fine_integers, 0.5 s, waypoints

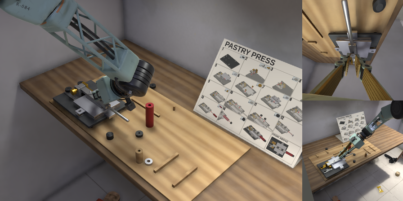R 970 -10 106, 15 75 -64, -98 20 0, 18. Base. Camera 382 -864 844, 56 57 -60, 71 -70 0
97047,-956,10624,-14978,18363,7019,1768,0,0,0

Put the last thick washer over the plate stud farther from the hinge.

97085,-949,9856,-14972,18358,7008,1159,1,1,1
